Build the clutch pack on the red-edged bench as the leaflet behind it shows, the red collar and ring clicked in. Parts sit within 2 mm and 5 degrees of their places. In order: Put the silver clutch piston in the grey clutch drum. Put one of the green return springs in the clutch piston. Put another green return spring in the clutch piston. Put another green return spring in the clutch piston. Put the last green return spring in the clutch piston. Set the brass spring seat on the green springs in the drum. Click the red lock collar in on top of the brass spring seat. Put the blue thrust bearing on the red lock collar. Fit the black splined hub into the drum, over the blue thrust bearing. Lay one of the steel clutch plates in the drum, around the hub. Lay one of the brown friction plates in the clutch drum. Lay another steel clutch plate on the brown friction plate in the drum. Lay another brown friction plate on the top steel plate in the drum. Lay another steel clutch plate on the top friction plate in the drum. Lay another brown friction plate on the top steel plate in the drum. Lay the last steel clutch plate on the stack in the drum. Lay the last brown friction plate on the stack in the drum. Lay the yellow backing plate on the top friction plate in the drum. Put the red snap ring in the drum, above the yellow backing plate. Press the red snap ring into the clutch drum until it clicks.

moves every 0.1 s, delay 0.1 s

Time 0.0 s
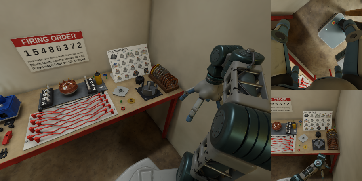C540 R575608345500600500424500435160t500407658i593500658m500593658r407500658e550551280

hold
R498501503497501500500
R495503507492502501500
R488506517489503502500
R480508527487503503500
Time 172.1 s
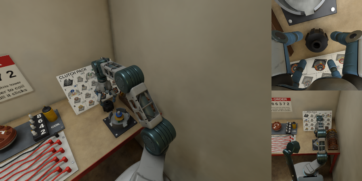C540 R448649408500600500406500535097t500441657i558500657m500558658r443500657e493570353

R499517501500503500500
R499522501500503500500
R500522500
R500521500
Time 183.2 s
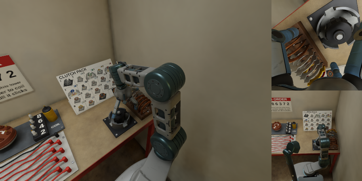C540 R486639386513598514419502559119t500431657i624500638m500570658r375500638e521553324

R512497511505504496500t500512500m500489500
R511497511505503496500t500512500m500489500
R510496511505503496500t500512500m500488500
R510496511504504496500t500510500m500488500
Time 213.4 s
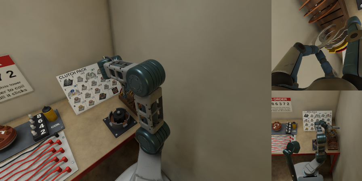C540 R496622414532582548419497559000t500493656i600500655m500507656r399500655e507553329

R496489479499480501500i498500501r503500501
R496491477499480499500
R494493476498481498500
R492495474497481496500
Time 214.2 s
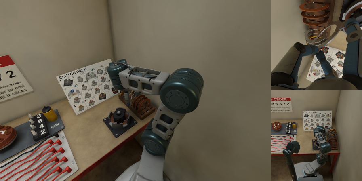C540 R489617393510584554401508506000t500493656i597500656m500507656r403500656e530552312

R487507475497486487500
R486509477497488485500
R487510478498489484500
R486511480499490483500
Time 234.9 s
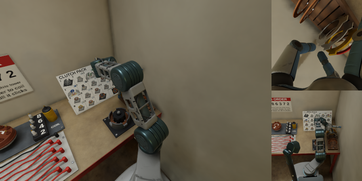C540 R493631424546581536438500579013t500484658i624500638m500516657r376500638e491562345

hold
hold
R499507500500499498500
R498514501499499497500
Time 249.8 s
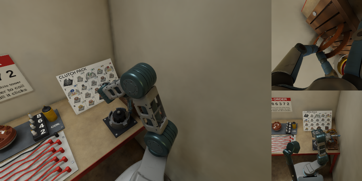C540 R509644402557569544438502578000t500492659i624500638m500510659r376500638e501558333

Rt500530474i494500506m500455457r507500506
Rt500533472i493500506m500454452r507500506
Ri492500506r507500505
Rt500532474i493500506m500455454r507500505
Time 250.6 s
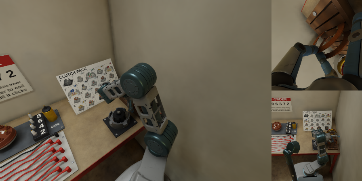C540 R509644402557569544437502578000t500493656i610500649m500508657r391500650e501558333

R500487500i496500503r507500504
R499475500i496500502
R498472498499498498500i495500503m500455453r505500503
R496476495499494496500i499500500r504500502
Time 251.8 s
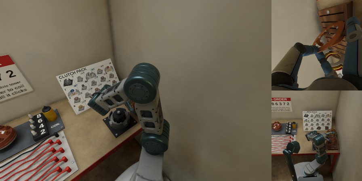C540 R500631391553560560416529545000t500493656i600500655m500508657r402500656e504554323

R485505483495487486500i497500501
R486505483495488486500
R484506484495488485500
R484507485496488485500
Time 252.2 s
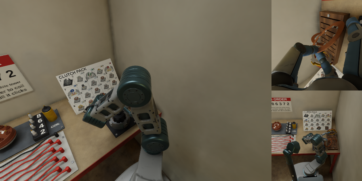C540 R493633384553554566417549526000t500493656i599500655m500508657r403500656e499555320

R484507485496488485500
R483507485497489484500
R482508485497489484500
R482508486498490483500
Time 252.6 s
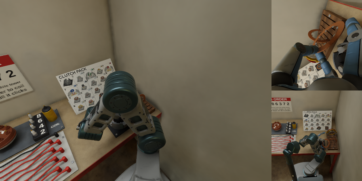C540 R486636378552545572428569509000t500493656i598500655m500508657r403500656e488557317

R483507487499490483500
R482508488499490483500
R482508489500489484500
R482508490501489484500
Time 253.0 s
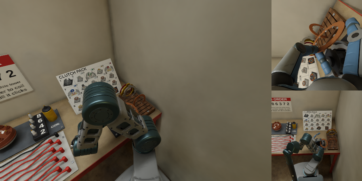C540 R478639373550534579447585498000t500493656i598500655m500508657r403500656e474562311

R481507491502489484500
R481507491502490484500e475522478
R481506492503489484500
R482506494503488484500
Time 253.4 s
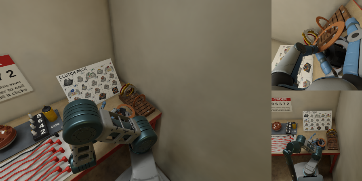C540 R470642369544521588469595493000t500493656i598500655m500508657r403500656e462570301

R481505495504488485500
R482504496504489487500
R486502498504491490500t500531475m500454452
R490501499503493493500
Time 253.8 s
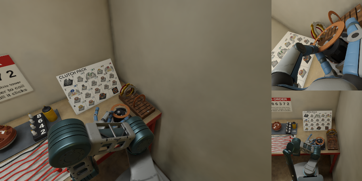C540 R462644367531508595491599495000t500493656i598500655m500508657r403500656e453580292

R495501499501496496500
hold
hold
hold
R500510501499500500500
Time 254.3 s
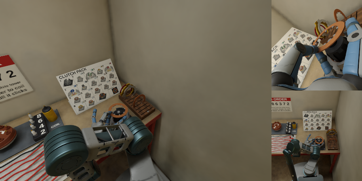C540 R460644367527505596496600496000t500493656i598500655m500507657r403500656e451583288

R501520501497499501500
R500524501497499502500
R500521500497500502500
R500516500497500503500
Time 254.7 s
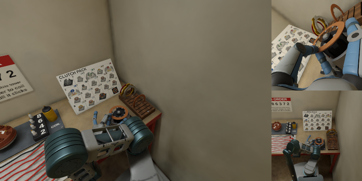C540 R460651368526508596494600494000t500493656i598500655m500507657r403500656e450586288

R500512501497500504500
R500507501497500505500
R500503500497500504500
R500500500498500504500
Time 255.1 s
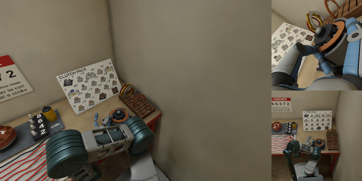C540 R460656368525513596489599490000t500493656i598500655m500507657r403500656e450588289

R500500500498500504500t500524483m500462466
R499499500496500503500t500509495m500485491
R499498500494500502500t500499500m500501500
R499498500494500502500t500497500m500503500
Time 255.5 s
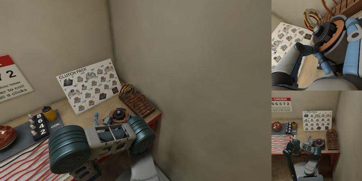C540 R460657368525518595484598486000t500492656i598500655m500508657r403500656e452584290

R499499500495500501500t500495500m500505500
Rt500493500i512500493m500506499r488500494
R500499500499500500500i515500491m500506500r482500490
Ri519500488m500503500r484500491
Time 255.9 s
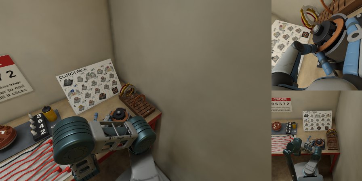C540 R460656368524525594482596479006t500487657i599500655m500513657r401500655e455579293

Rt500499501i516500489r484500489
Ri511500492r488500491
Ri508500494
Rr495500495
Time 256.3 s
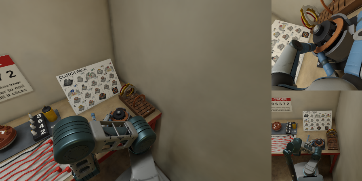C540 R460656368524525594482596479013t500484657i619500642m500516657r381500643e456579294

R499501499497500501500
R498502499494500502500i501500499
R498502499493500502500
R497502498493500501500e512489510
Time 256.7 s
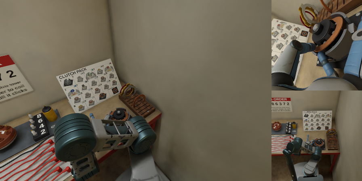C540 R459657368524529593480595475013t500484658i624500638m500516657r376500639e457576295

R496502498493500502500
R495501498493500502500
R496501498493500502500e514492511
R496501498494500501500e514494509
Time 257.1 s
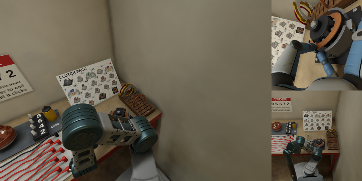C540 R458657367523539589478591466013t500484658i624500638m500516657r376500638e462571299

R499500499496499501500
hold
R500501500500500500500
hold
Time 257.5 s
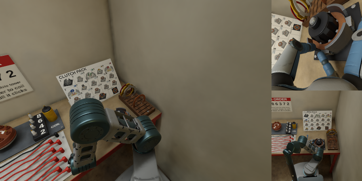C540 R457658366522545587477589460013t500484658i624500638m500516657r376500638e466569302

hold
hold
hold
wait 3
R497499498495500501500
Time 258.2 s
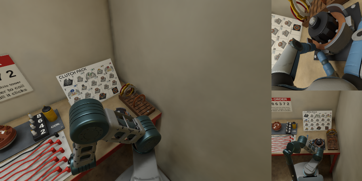C540 R457658366522545587477589460013t500484658i624500638m500516657r376500638e466570302

R494496497491500503500
R493485499492502505500
R495474504496504506500
R505472518500508509500
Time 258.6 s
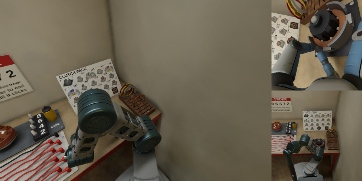C540 R454654365521554582471583452013t500484658i624500638m500516657r376500638e471564306

R517475532504512512500
R522479537505514513500
R520481534505515513500
R518482531505515512500
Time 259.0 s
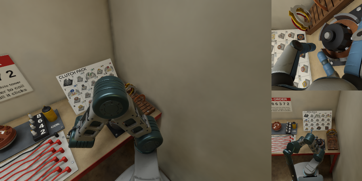C540 R461644378526555580450578463013t500484658i624500638m500516657r376500638e481559314

R516483530505515512500
R515484529505515512500
R514486527504516511500
R513486525504516511500
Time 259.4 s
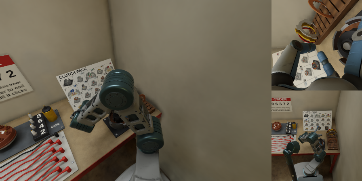C540 R469637390535555576431570481013t500484658i624500638m500516657r376500638e486557320

R513487524504515511500
R512487524504515511500
R512488523504516511500
R511489523504516512500
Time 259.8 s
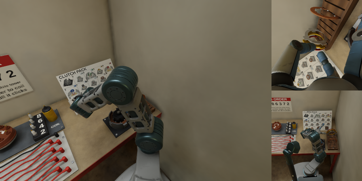C540 R474631401543557570418558503013t500484658i624500638m500516657r376500638e487557326

R511489522503516512500
R511489521503516511500
R509490521503515511500
R509491521503515511500
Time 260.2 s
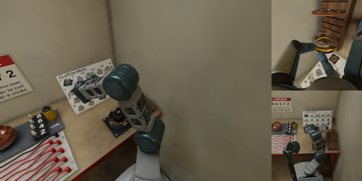C540 R479627409549562562413542526013t500484658i624500638m500516657r376500638e487558331

R510491520503515512500e501507514
R509492520503516512500
R510493520503516512500
R508495520502515511500
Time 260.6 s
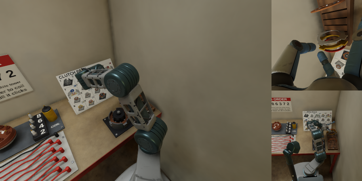C540 R483623418551569552416526548013t500484658i624500638m500516657r376500638e487560337

R508496520502515511500
R508500520503515512500
R508504519503515512500e498504515
R506508513502515512500
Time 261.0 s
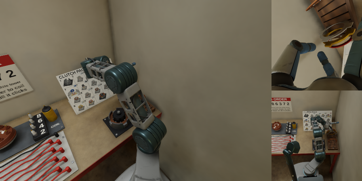C540 R487623426549576543426510567013t500484658i624500638m500516657r376500638e486563344

R502513508502513511500
R501518504502508507500
R501519502501504503500
R500512500
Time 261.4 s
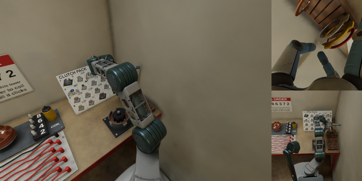C540 R489629429546580538437499578013t500484658i624500638m500516657r376500638e486565349

R499504500
hold
hold
hold
hold
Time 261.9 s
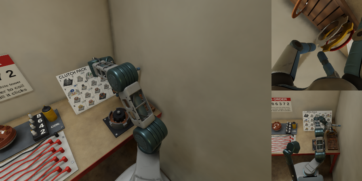C540 R488631429546581538438499578013t500484658i624500638m500516657r376500638e487565349

R499507501499500500500
R498515503498500499500
R499518503498500499500
R499515501
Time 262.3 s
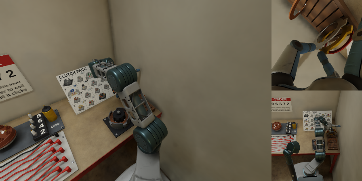C540 R488635430546581536438501578013t500484658i624500638m500516657r376500638e486567351

R500508499
Rm500502501
Rm500503502
Rt500505500m500499502
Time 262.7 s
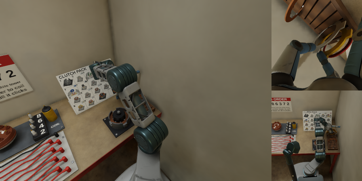C540 R488638430546581536438501578010t500484658i624500638m500513656r376500638e486568351

Rm500499502
Rt500506500m500498502
Rt500506500m500497501
Rt500506500m500496501
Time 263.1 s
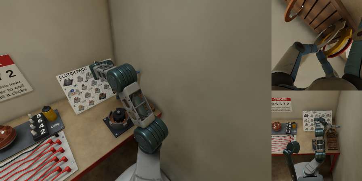C540 R488638430546581536438501578002t500489658i624500638m500510657r376500638e486568351

Rt500502499m500499499
Rt500513491i498500502m500479486r502500501
Rt500525480i495500504m500461467r505500504
Rt500533472i493500506m500453452r507500506
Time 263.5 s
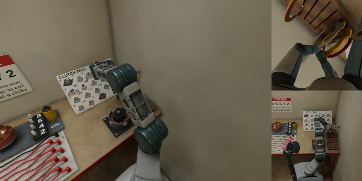C540 R488638430546581536438501578000t500492657i623500639m500509657r377500639e485568351

Ri493500506r507500505
Rt500531474i493500505r507500505
Ri493500505m500455454r507500505
Ri493500505r507500505
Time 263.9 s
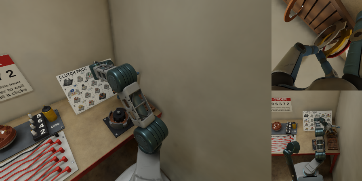C540 R488638430546581536438501578000t500493656i615500646m500508656r385500645e485568351

Rt500531475i493500505r507500505
Ri493500505r507500505
R500499500i493500504m500455453r507500504
Ri496500502r508500504
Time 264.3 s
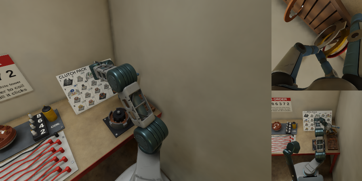C540 R488638430546581536438501578000t500493656i607500651m500508656r393500651e486568351

R500499500
Ri497500501r506500503
Ri496500502
hold
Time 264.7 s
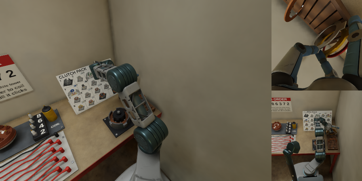C540 R488638430546581536438501578000t500493656i603500653m500508656r401500655e486568351

R500493500i495500502
R500481500
R499473499500499499500
R499471498501497498500
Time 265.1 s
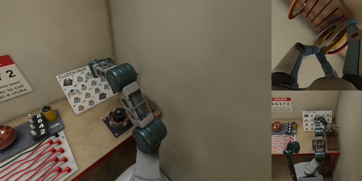C540 R488633430546581536437501578000t500493656i598500656m500508656r402500656e485567351

R498474495503493496500
R497479492504489493500
R495485487504485491500
R492490484504483491500
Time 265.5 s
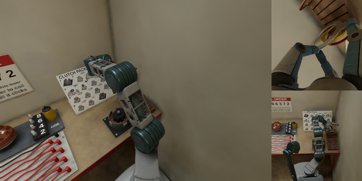C540 R487623428547576545428503569000t500493656i597500656m500508656r402500656e485563346

R491493481504483491500
R491496479503484491500
R490499479501484490500
R490501479500484490500
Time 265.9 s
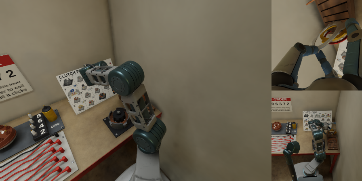C540 R483620420543567560414511550000t500493656i597500656m500508656r402500656e491557336

R490502478500484490500
R490503477499484489500
R490504477499485489500t500530476m500454452
R490506478498485488500
